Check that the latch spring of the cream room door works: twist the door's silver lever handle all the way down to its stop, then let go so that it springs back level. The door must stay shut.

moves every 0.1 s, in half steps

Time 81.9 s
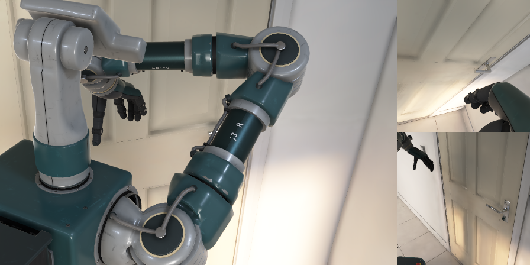C531 R465640472500600500537501593096t515488623i521606624m504606625r487607622l472604602e538585441

R497500499
Rt507504501i500503499m500501500
Rt537527501i501509496m500509499r500504499
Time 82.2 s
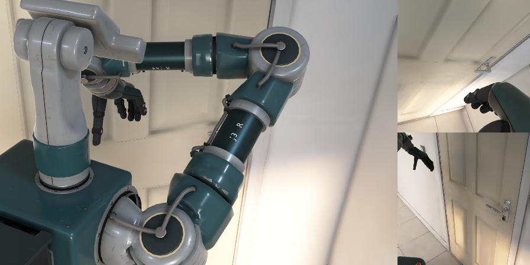C531 R465640472500600499537501593096t516489623i521606624m504606625r487607622l472604602e538585441

Rt558557487i503525486m500522495r499513495l497504497
Rt552583467i505531479m500539482r497528485l494509493
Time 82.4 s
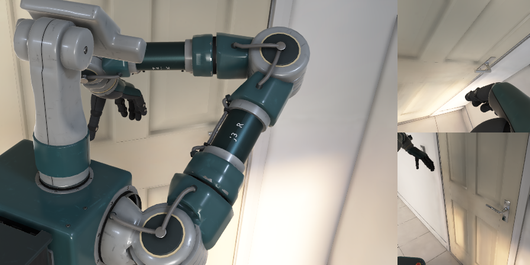C531 R465640472500600499537501593090t550510624i522614621m504616624r487611620l471605602e538585441

Rt513589453i505531475m500536479r495531480l490516486
Rt487564462l491516485
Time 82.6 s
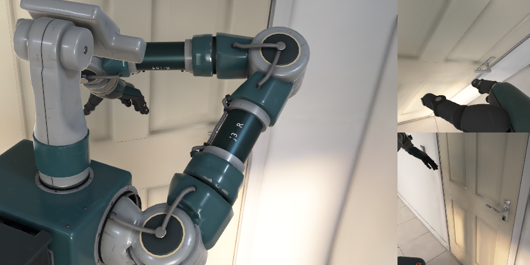C531 R465640472500600499537501593057t580568595i526637605m504643611r485632609l467611598e538585441

Ri501506493m501510491r498511489l493513486
Rt486512494i500501498r499505494l497506493
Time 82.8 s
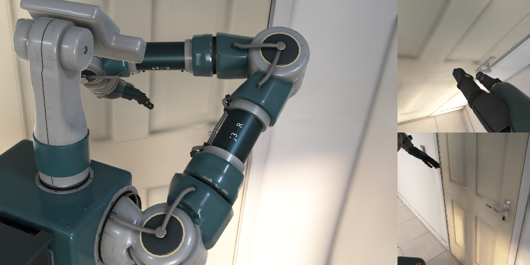C531 R465640472500600499537501593034t564598577i527644597m504652604r483642601l462619590e538585441

Rt492505499r500503497l498503496
R496504497i500500499l499502497
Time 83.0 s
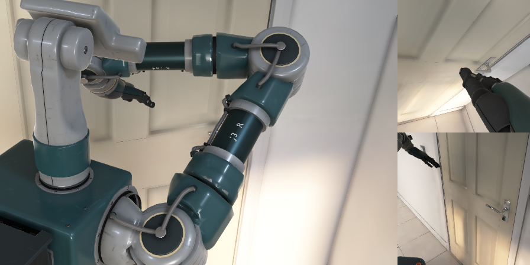C531 R465640472500600499537501593030t558602576i526641600m505653602r482644597l461621588e538585441

R496518497e500518500
R496534497t499501499i500501499e500536500
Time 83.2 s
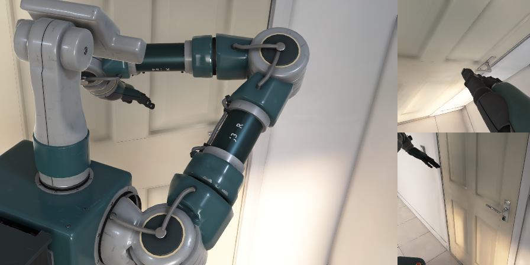C531 R465641472500600500537501593029t556603576i526640602m505653602r482645597l461620589e538586441

R497548499i500501499e501548502
R497550499i501504495e500548504
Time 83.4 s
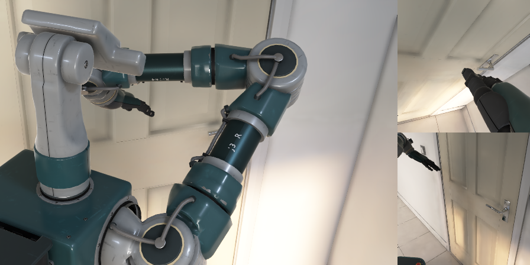C531 R465646472500600499537501593028t556603575i526640601m505653602r482645598l461620589e538591441

R497548499e499544503
R497542499e500542500
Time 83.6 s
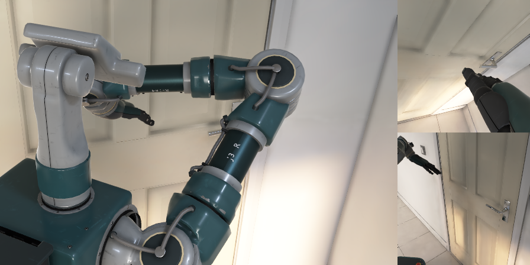C531 R465652472500600499537501593029t556604575i527641600m505653602r482645598l461620589e538596441

R496540497e500542500
R496536497e500542500
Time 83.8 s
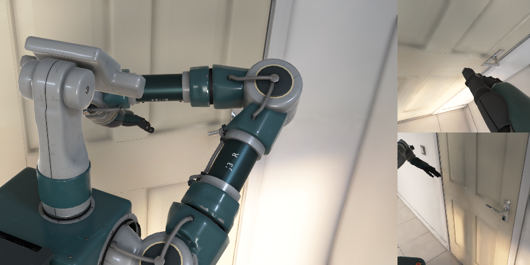C531 R465656472500600499537501593029t556604575i527641600m505653602r482645598l461620589e538600441

R497526499e501538497
R497512499e500522496
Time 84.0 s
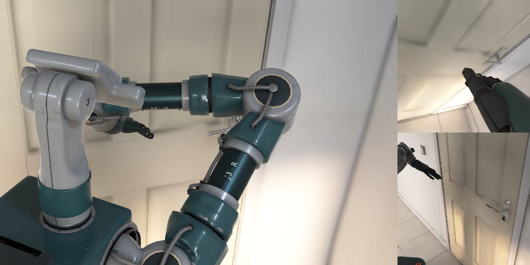C531 R465659472500600499537501593029t556604575i527641600m505653602r482645598l461620589e538604441

hold
hold
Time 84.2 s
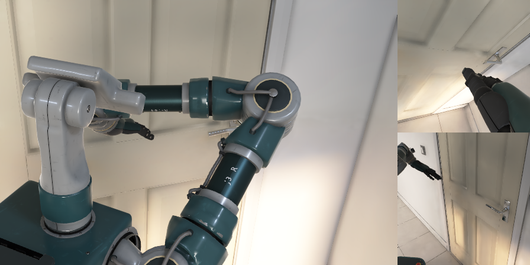C531 R465659472500600499537501593029t556604575i527641600m505653602r482645598l461620589e538605440

hold
hold
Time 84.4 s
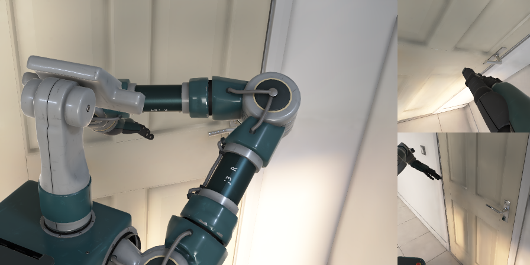C531 R465659472500600499537501593029t556604575i527641600m505653602r482645598l461620589e538605441

R511508512506492499500
R525514525514486497500
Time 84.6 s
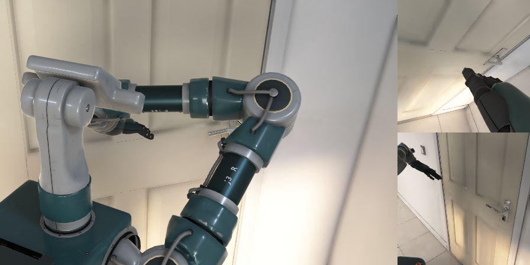C531 R465660473500600501535499594029t556604575i527641600m505653602r482645598l461620589e540605440

R541520537521480498500
R548524542524476498500
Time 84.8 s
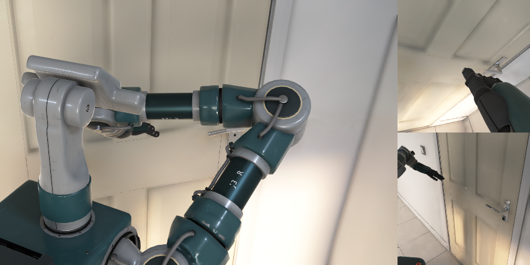C531 R470662477501600508528492596029t556604575i527641600m505653602r483645598l461620589e545609439

R553526547524474498500
R553526548524474498500
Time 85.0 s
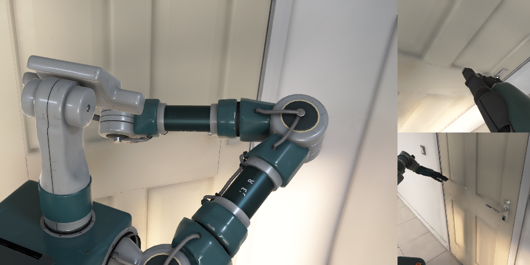C531 R476665483500599517519483597029t556604575i527641600m505653602r483645598l461620589e553614435

R552526549524472498500
R553528548524472498500
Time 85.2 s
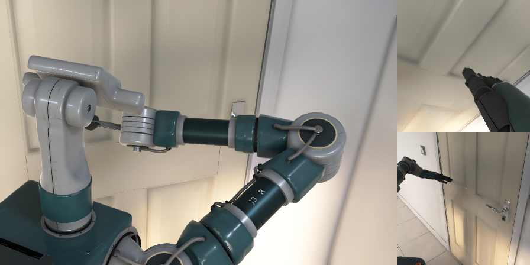C531 R481667489498597525509475596029t556604575i527641600m505653602r483645598l461620589e561620431

R554528550524472498500
R555528552524472498500
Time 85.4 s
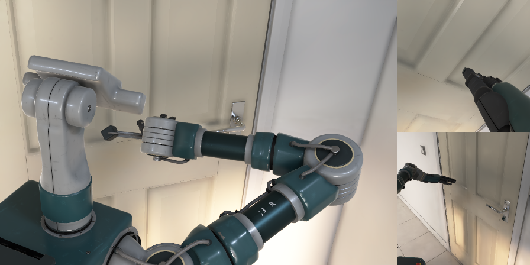C531 R487670494495594533498467594029t556604575i527641600m505653602r483645598l461620589e568627425

R558528553522472499500e551562438
R559530554522470499500e544556438
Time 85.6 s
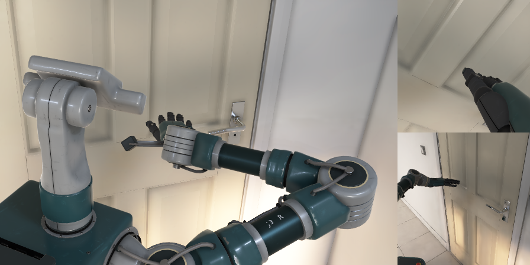C531 R493673500492591540488460591029t556604575i527641600m505653602r483645598l461620589e574634419

R561530554521470500500e535550442
R562532555521470500500e524544455
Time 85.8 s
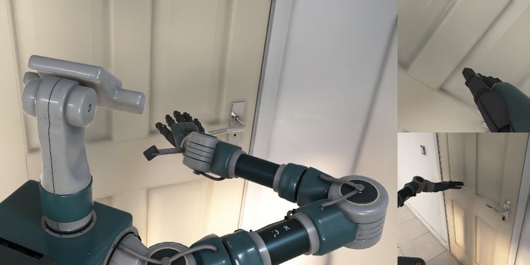C531 R499676506487588545478453585029t556604575i527641600m505653602r483645598l461620589e577639413

R563530557520470498500
R562530560520470498500
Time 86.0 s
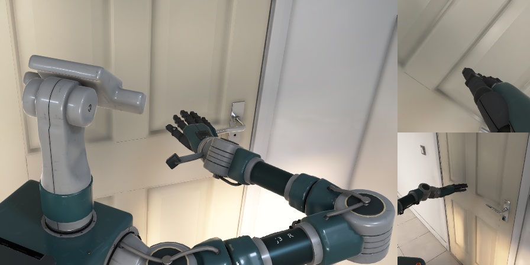C531 R506680512482585550468447579029t556604575i527641600m505653602r483645598l461620589e579642409

R560530561520468498500
R563530562517468498500
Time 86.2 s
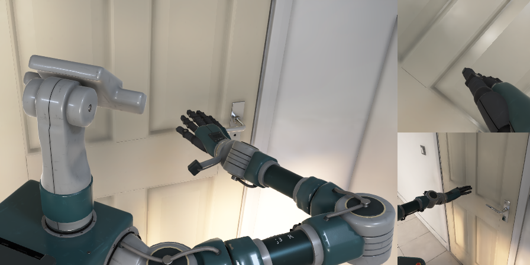C531 R512683519477582553459442571029t556604575i527641600m505653602r483645598l461620589e579642410

R564526563519468497500
R562524560518470495500
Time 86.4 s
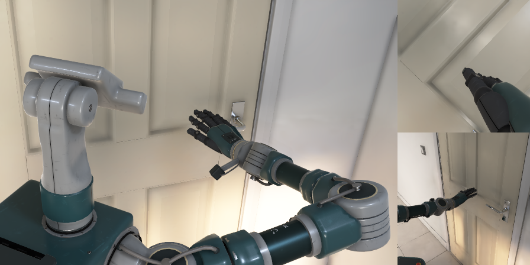C531 R519686526471578555451439562029t556604575i527641600m505653602r483645598l461620589e577637414

R552524549513474495500
R539518538510480497500
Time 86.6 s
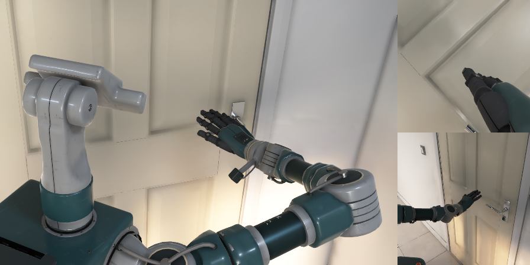C531 R526689532467576556444437553029t556604575i527641600m505653602r483645598l461620589e574636420

R519510519505488497500
R503502505
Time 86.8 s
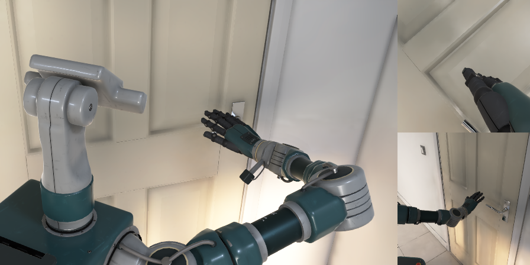C531 R529691535465575556441436549029t556604575i527641600m505653602r483645598l461620589e572637423

hold
hold
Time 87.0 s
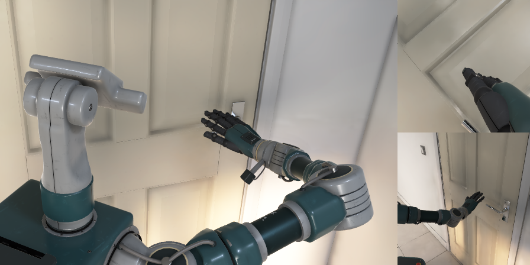C531 R528690535465575556440436548029t556604575i527641600m505653602r483645598l461620589e572637423

R497500499
hold
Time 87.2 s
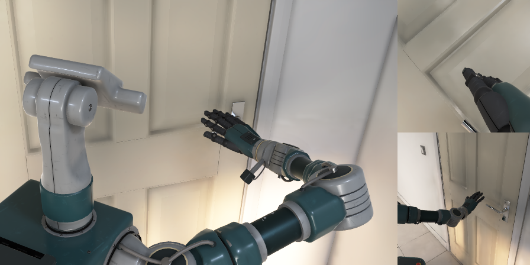C531 R528690535465575556440436548029t556604575i527641600m505653602r483645598l461620589e572637423

hold
R495498498
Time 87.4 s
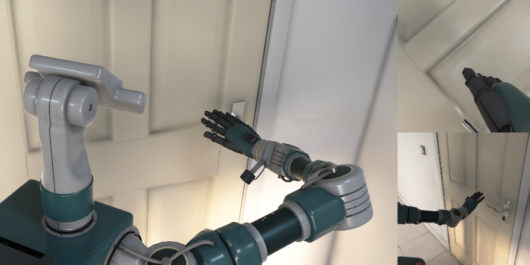C531 R528690535465575556440436548029t556604575i527641600m505653602r483645598l461620589e572637423

hold
hold
hold
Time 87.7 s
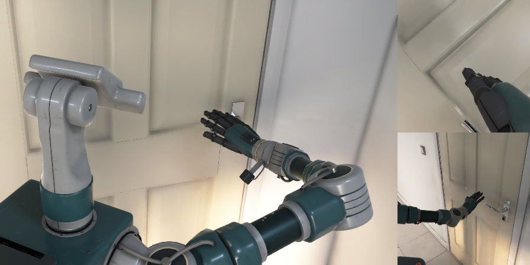C531 R528690535465575556440436548029t556604575i527641600m505653602r483645598l461620589e572637423

R486512528
R474526557
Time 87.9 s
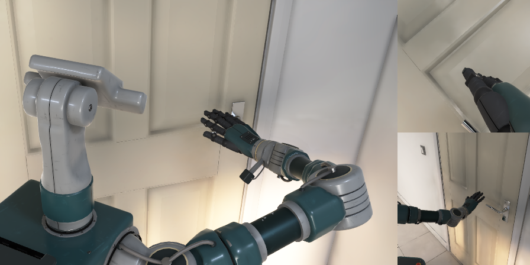C531 R528691537465575556440436548029t556604575i527641600m505653602r483645598l461620589e571638426

R469544565
R475554550
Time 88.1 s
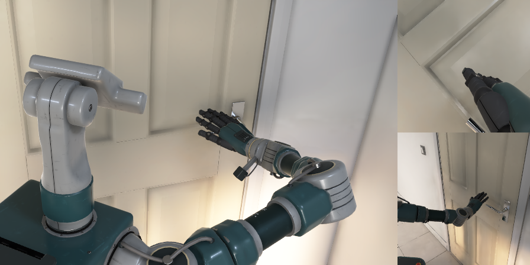C531 R524696544465575556440436548029t556604575i527641600m505653602r483645598l461620589e566642433

R487558530
R492554515
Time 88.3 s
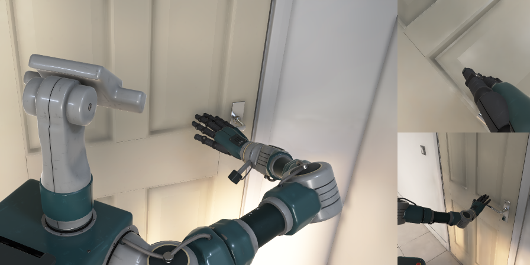C531 R523702548465575556440436548029t556604575i527641600m505653602r483645598l461620589e563647437

R494548506
R492546502
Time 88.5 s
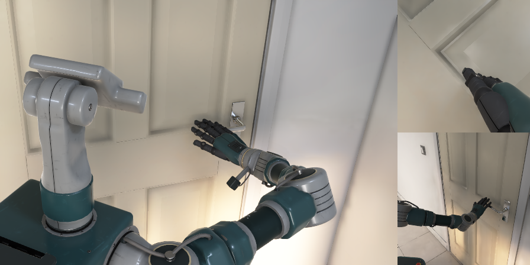C531 R522708549465575556440436548029t556604575i527641600m505653602r483645598l461620589e562651439

R494546501
R496548502
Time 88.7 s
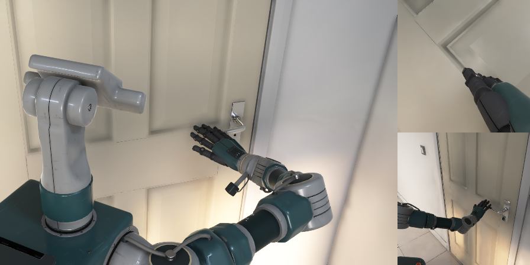C531 R522712549465575556440436548029t556604575i527641600m505653602r483645598l461621588e561655439

R500548504
R503546505l500502497
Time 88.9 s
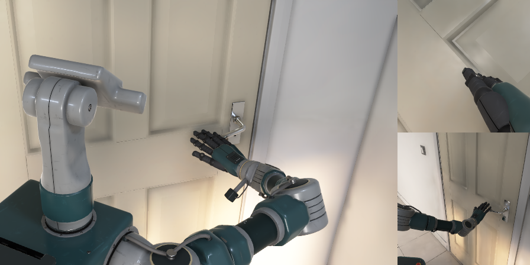C531 R522717550465574557441435548029t556604575i527641600m505653602r483645598l461622587e560659441

R507542508l499502497
R509538509l499502497
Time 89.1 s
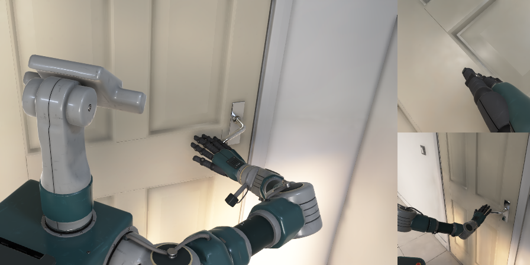C531 R523721551465574557440435548029t556604575i527641600m505653602r483645598l461622586e558662442

R512532509l498501497
R513528507l498501497
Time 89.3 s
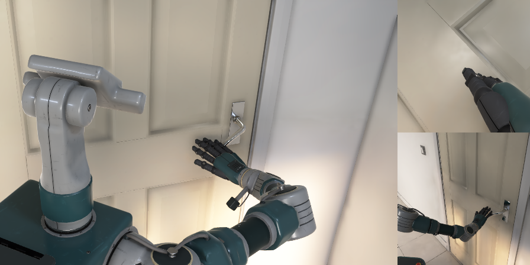C531 R524724552465574557440435547029t556604575i527641600m505653602r483645598l462624585e555665443

R513522507l498500499
R513524507l496499498
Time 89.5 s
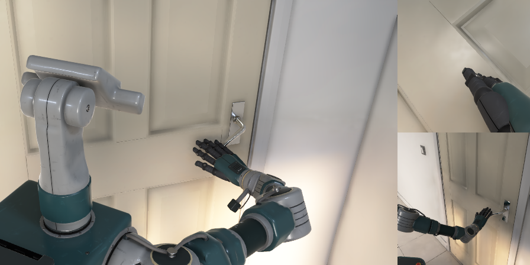C531 R525725552465573558440435546029t556604575i527641600m505653602r483645598l463626581e554667444

R510520506l496499499
Rl495498500
